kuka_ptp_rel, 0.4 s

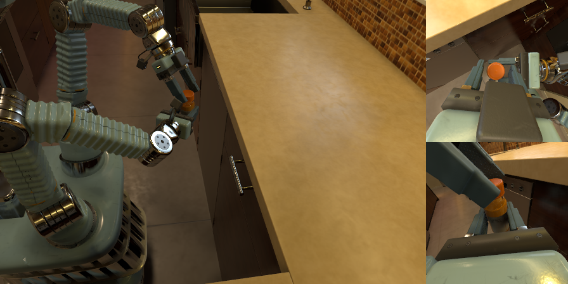R joints 63 -15 70 132 100 54 53, 442 2 847, 47 87 -14, 88 -48 0, 42. L joints -28 3 15 94 -18 60 6, 441 -2 908, 47 -38 -80, -62 -78 1, 56. Torso joints 243. Camera 346 -772 1441, 17 71 -68, 98 -17 7

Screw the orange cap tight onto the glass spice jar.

R: PTP_REL {A1 -0.05, A2 -0.06, A3 -0.03, A4 0.01, A5 0.02, A6 0.02, A7 0.02}
R: GRIP(32.7)
L: PTP_REL {A1 -6.61, A2 18.24, A3 -1.90, A4 -26.00, A5 -3.71, A6 35.50, A7 30.30}
